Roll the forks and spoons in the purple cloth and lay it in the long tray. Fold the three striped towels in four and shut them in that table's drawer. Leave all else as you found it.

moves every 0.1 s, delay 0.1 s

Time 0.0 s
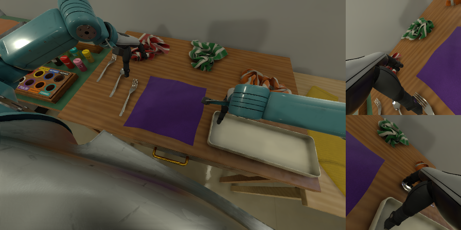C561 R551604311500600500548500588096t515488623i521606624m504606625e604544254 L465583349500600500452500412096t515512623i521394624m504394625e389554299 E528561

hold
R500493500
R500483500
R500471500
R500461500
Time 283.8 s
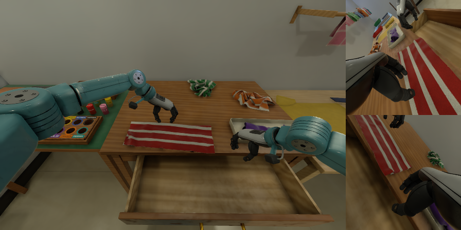C542 R564607313500600492461507592040t515520624i521575625m504575626e628568243 L493602351501600500400501494040t515481624i521426626m504425625e426544297 E500542

R460492513496484494500 L501501503
R462493512497484496500 L501501503
R465495511499484499500 L501501503
R467496510500483500500 L501501503
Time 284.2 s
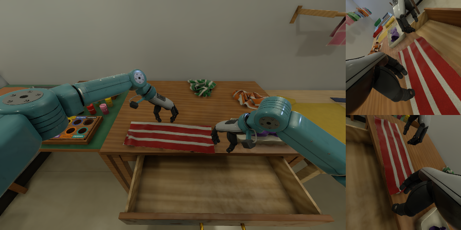C542 R548603318509599487441516579040t515520624i521575625m504575626e614576263 L493602353501600500400501494040t515481624i521426626m504425625e428545297 E500542

R467497510501483500500 L501501503
R467497509501483501500 L501501503
R468498508500483501500 L501501503
R469498508500483501500 L502501502
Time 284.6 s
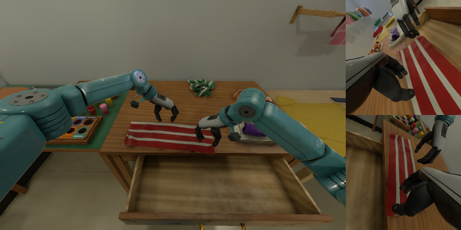C542 R534602323512599491423515562040t515520624i521575625m504575626e603577273 L493603354501600500400501493040t515481624i521426626m504425625e429545297 E500542

R470498508501483501500 L501501502
R471499507501483502500 L500501502
R472500506501484502500 L501501502
R473500506501484503500
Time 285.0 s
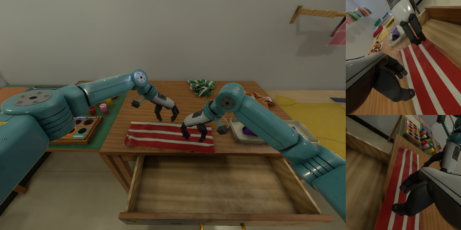C542 R521602326512599494410513541040t515520624i521575625m504575626e593576281 L494603355501600500400501494040t515481624i521426626m504425625e431546297 E500542

R475501506501484505500 L501501501
R476502506501484506500 L501501501
R476503506501484505500 L501501501
R476503505501484505500 L500501501
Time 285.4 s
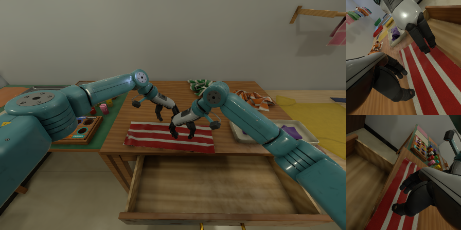C542 R510602329507600497402507519040t515520624i521575625m504575626e584576285 L494603355501600500400501494040t515481624i521426626m504425625e432546298 E500542

R477503505501484505500 L500501501
R482504504501486505500
R487503503501490504500
R493502502501494502500 L500501500
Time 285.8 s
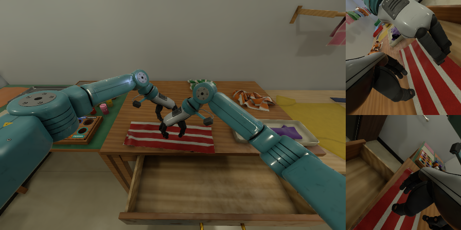C542 R502604331500600499400500497040t515520624i521575625m504575626e576575288 L494604356501600500400501494040t515481624i521426626m504425625e433546298 E500542

hold
R500501500
hold
hold
R500500500
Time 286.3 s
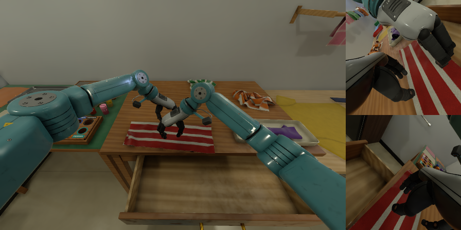C542 R500604331499600500400499494040t515520624i521575625m504575626e574575288 L494604356501600500400501494040t515481624i521426626m504425625e433547298 E500542

hold
L500499499
L500499498
hold
L500500500
hold
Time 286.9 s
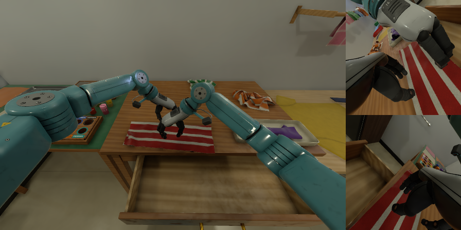C542 R500604331499600500400499494040t515520624i521575625m504575626e574575288 L494604355501600500400501493040t515481624i521426626m504425625e432546298 E500542

hold
R498503501500502500500 L502503500500502500500
R496507502500504500500 L504507500500504500500
R494511502500506500500 L507511500500506500500
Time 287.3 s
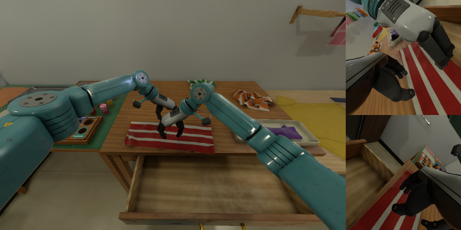C542 R500605331499600500400499496040t515520624i521575625m504575626e573575288 L495605355501600500400501495040t515481624i521426626m504425625e433547298 E500542

R494514502500508500500 L508514500500508500500
R494516502500508500500 L507516500500509500500
R496517501500508500500 L505517500500508500500
R497517501 L504517500
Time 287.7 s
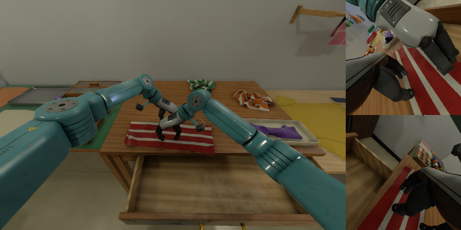C542 R497611332499600500400499507040t515520624i521575625m504575626e572578287 L498610355501600500400501507040t515481624i521426626m504425625e442551297 E500542

R498516500 L502516500
R498513500 L501513500
R499508500 L501509500
R500504500 L501505500
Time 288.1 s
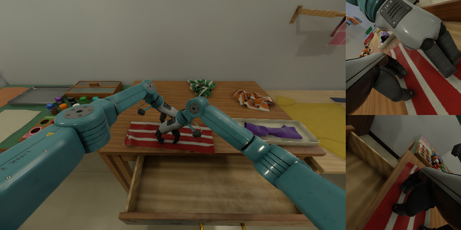C542 R496617332499600500400499509040t515519624i521575625m504574626e572581285 L499617355501600500400501509040t515481624i521426626m504425625e450555296 E500542

Lm500500501
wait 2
Rm500499499 Li500501500m500501500
Rt500505500i500496500m500495500 Lt500495500i500505500m500505500
Li500506500
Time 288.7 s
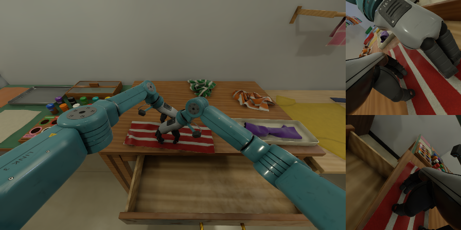C542 R496617332499600500400499509040t515519624i521574625m504574625e572581285 L499617355501600500400501509040t515481624i521427626m504426625e452555296 E500542

Ri500496500m500496500 Li500506500m500505500
Rt500505500i500496500m500495500 L499502500t500496500i500506500m500505500
Ri500496500m500495500 Lt500496500i500506500m500505500
Rt500505500i500496500m500495500 Lt500496500i500506500m500505500
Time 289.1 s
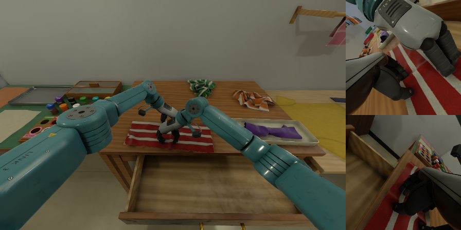C542 R496617332499600500400499509031t515523624i521569625m504568625e572581285 L499617355501600500400501509029t515477624i521434626m504433625e451555296 E500542

Rt500505500i500496500m500495500 Lt500496500i500507500m500505500
Rt500505500i500496500m500495500 Lt500495500i500507500m500505500
Rt500506500i500496500m500495500 Lt500495500i500508499m500505500
Rt500506500i500496500m500495500 Lt500495500i500508499m500505500
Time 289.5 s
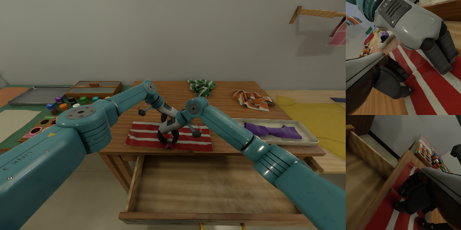C542 R496617332499600500400499509022t515526625i521565625m504561626e572581285 L499617355501600500400501509019t515473624i521440626m504439626e451555296 E500542

Rt500506500i500496500m500495500 Lt500495500i500508499m500505500
Rt500507500i500495500m500495500 Lt500494500m500505500
Rt501507500i500495500m500494500 Lt500493500i499507499m500505500
Rt501507499i500495500m500494499 Lt500493500m500506500
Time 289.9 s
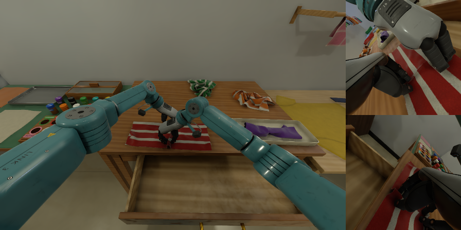C542 R496617332499600500400499509011t514531625i521559625m504556626e572581285 L499617355501600500400501509008t515469625i522448626m505445626e451555296 E500542

Rt501508499i500495500m500494499 Lt500492499i500505498m500506499
Rt501508499i500495500m500494500 Lt500491499i500504499m500506499
Rt501502500i500494500m500495500 Lt501489497i499505498m500503498
Ri500493499 Lt502478492i498513495m500505497
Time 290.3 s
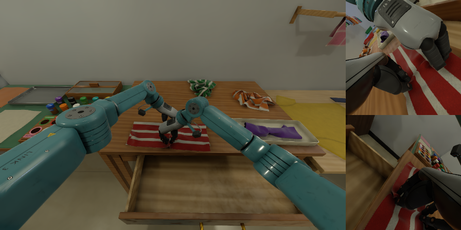C542 R496617333499600500400499509003t515535625i521555626m504550626e572581285 L499617355501600500400501509000t515465626i522450625m504450626e451555296 E500542

Ri500492498m500498499 Lt503468486i497521490m500510494
Rt501513497m500496498 Lt504467485i497522489
Rt502524492i498488495m501492496
Rt504534485i497481490m501488493
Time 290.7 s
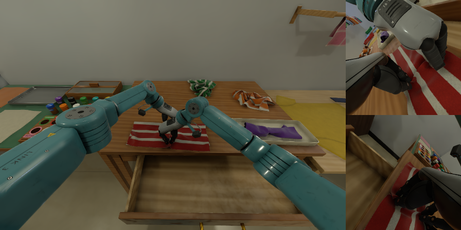C542 R496617333499600501400499509000t515534626i522551626m504549626e572581285 L499617355501600500400501509000t515464625i521451625m502452624e451555296 E500542

Rt504535484i497479490m501487493 Lt504467485i497521489
hold
hold
hold
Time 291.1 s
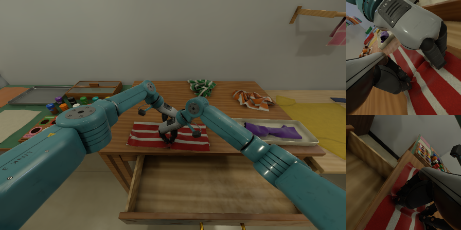C542 R496617333499600501400499509000t515536625i521550626m505549626e572581285 L499617355501600500400501509000t515464625i521451625m502452624e451555296 E500542

hold
R501501499 L499500501
R501497499 L499496500
R501492499 L499490500
R501486499 L499485500
R500483499 L500482499
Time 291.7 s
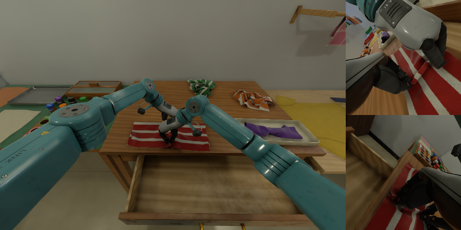C542 R496614332499600500400499509000t515536625i521550626m505549627e572580285 L499614355501600500400501509000t515463625i521451625m502452624e448554297 E500542

R500483499 L500483499
R500483499 L500484499
R500484500 L500484499
R500488500 L500487499500501500500e496490502
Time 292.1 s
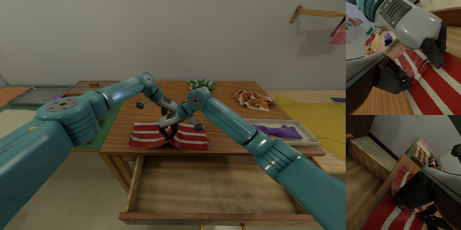C542 R496607332499600500400499509000t515536625i521550626m505549627e572578287 L499607354501600500400501509000t515463625i521451625m502452624e444550298 E500542

R500492499 L500492500
R500496499 L500496501
L500499500
hold
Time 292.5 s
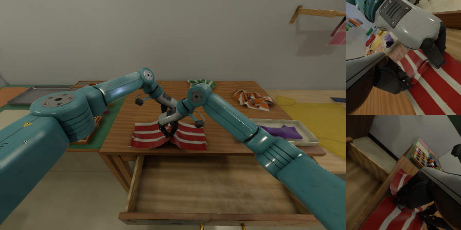C542 R496604332499600500400499509000t515536625i521550626m505549627e572576288 L499603354501600500400501510000t515463625i521451625m502452624e443547298 E500542

hold
R500500500
R500498500 L500498500
R500493500 L500492500
R500486500 L500485500
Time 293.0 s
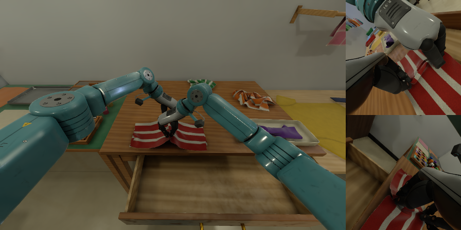C542 R496603332499600500400499509000t515536625i521550626m505549627e572576288 L499603354501600500400501510000t515463625i521451625m502452624e442547298 E500542

R500477499 L500478500
R500472499 L500473499
R500470499 L500469499
R500470498 L500469499
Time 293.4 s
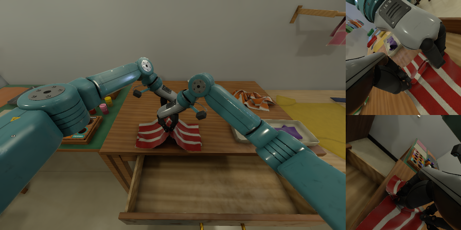C542 R496593331499600500400499509000t515536625i521550626m505549627e572572290 L499593354501600500400501510000t515463625i521451625m502452624e441543298 E500542

R500469498 L500470499
R500469499 L500470498e497481498
R500468498 L499468498
R500467497 L499466497500499500500
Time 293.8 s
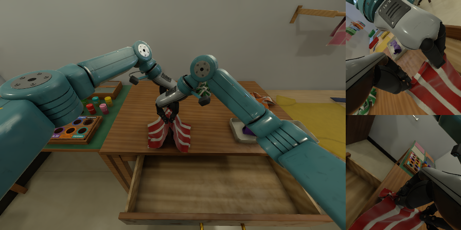C542 R496580331499600500400499509000t515536625i521550626m505549627e571566293 L499580353501600500400501510000t515463625i521451625m502452624e439536298 E500542

R499468496 L500468496
R498472495500499500500e498481505 L499472495
R498478491e501484504 L497478491500499500500
R497483485500499500500e505486503 L495483486
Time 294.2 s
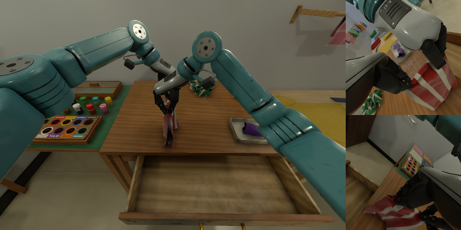C542 R496568329499600500400499508000t515536625i521550626m505549627e570558295 L498567351501600500400501509000t515463625i521451625m502452624e438529297 E500542

R493488477500498500500e506490502 L492487478500499500500
R491490471 L489491471500498500500
R490495469499498500500 L488495469e461491489
R490498470 L488499470499499500500
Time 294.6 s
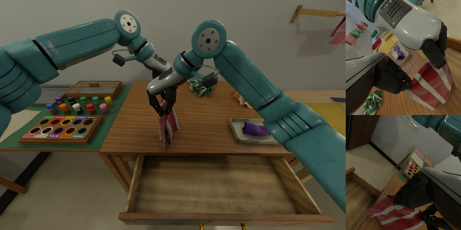C542 R493562319499600501400499506000t515536625i521550626m505549627e572554296 L495562341501600501400501506000t515463625i521451625m502452624e425525295 E500542

R489501472499499500500 L488501472499499500500
R489502472500499500500 L487502472
R488503472500498500500 L486502472500498499500
R488503472 L486503473
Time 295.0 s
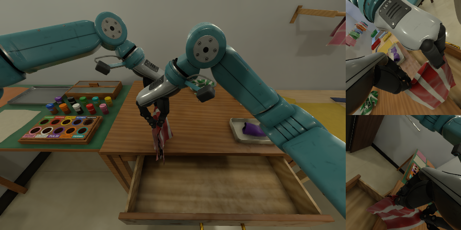C542 R488563307499600501400499505000t515536625i521550626m505549627e570555296 L490562329501600500400501504000t515463625i521451625m502452624e412523290 E500542

R488503473499498500500 L486504473499499500500e476498486
R488505474 L487505474499499500500e477497485
R488508474 L488508475
R489510474500499500500 L488512475
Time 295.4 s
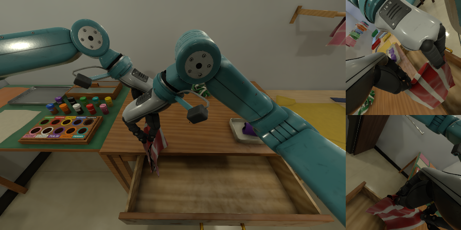C542 R483565295499600500400499502000t515536625i521550626m505549627e567557296 L484564318501600500400501502000t515463625i521451625m502452624e401522284 E500542

R489513475 L488513476500499500500
R490514477 L489514478
R492512483499499500500 L491512483
R495508490 L495508490
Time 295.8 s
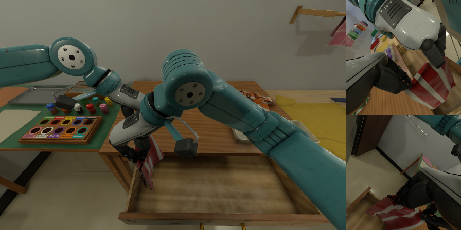C542 R479570285499600501400499501000t515536625i521550626m505549627e563560295 L479570308502600501400502501000t515463625i521451625m502452624e392524278 E500542

R498504495 L498504496
hold
hold
hold
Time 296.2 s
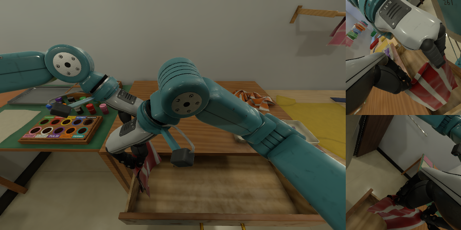C542 R478571283499600500400499501000t515536625i521550626m505549627e562562295 L478571306501600500400501501000t515463625i521451625m502452624e390525277 E500542

L500500500
hold
hold
hold
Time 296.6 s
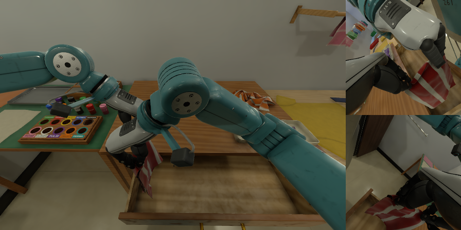C542 R478571283499600500400499501000t515536625i521550626m505549627e562562295 L478571306501600500400501501000t515463625i521451625m502452624e390525277 E500542

hold
hold
R500504500 L500504500
R500508500 L499509500
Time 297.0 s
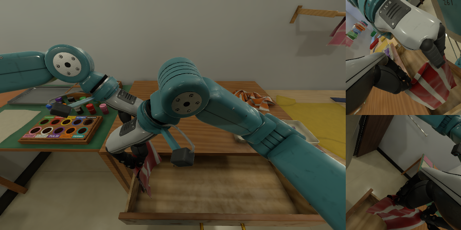C542 R478571283499600500400499501000t515536625i521550626m505549627e562562295 L478571306501600500400501501000t515463625i521451625m502452624e390525277 E500542

R499514500 L499514501e500501500
R499517500 L500517501e499503500
R500518499 L500518500
R500518500 L499518500
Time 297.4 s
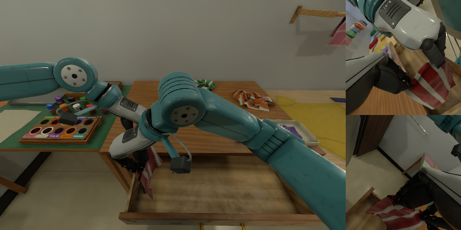C542 R478578284499600500400499501000t515536625i521550626m505549627e563565294 L478578306501600500400501501000t515463625i521451625m502452624e390527277 E500542

R499519500 L498518500
R498518500 L498517500
R496517499 L496517500
R494517500 L495517501
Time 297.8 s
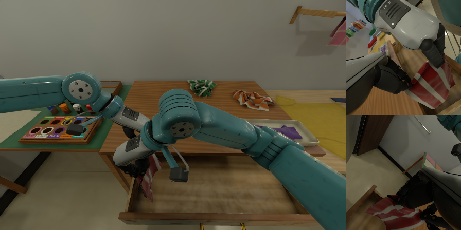C542 R477585284499600500400499501000t515536625i521550626m505549627e565570292 L477585306501600500400501501000t515463625i521451625m502452624e389531277 E500542

R492517500 L493517500
R491516500 L491516500
R491516499 L490516500
R491516499 L490516501
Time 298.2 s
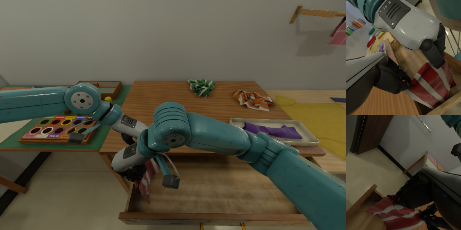C542 R474592284499600500400499501000t515536625i521550626m505549627e564573290 L474592306501600500400501501000t515463625i521451625m502452624e388534276 E500542

R491516500 L490516501e496504496
R490515500 L491515500
R492511500 L493511500
R495507499 L495507500
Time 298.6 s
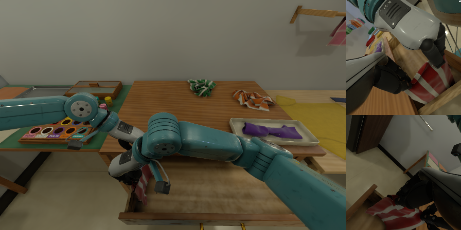C542 R470599284499600500400499501000t515536625i521550626m505549627e561577288 L470599306502600500400502501000t515463625i521451625m502452624e385537274 E500542

R498504500 L497504500
hold
hold
hold
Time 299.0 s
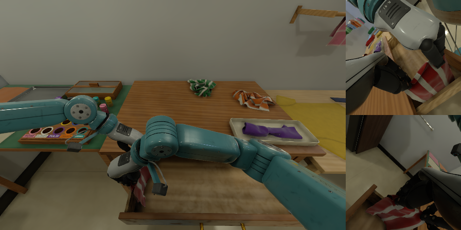C542 R469600284499600500400499501000t515536625i521550626m505549627e560577288 L469600306502600500400502501000t515463625i521451625m502452624e385538273 E500542

R505502499 L505501500
R510504499 L510503500
R515506500 L515507500
R519508500 L519509501
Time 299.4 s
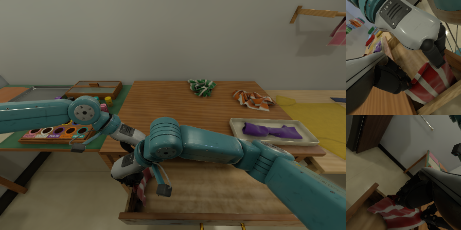C542 R472601283499600500400499501000t515536625i521550626m505549627e563578287 L472601306501600500400501501000t515463625i521451625m502452624e386538275 E500542

R521510500500500501500 L521510501500499501500
R521511500 L521510500
R520511499500500501500 L520511500500500501500
R519512499 L519512500
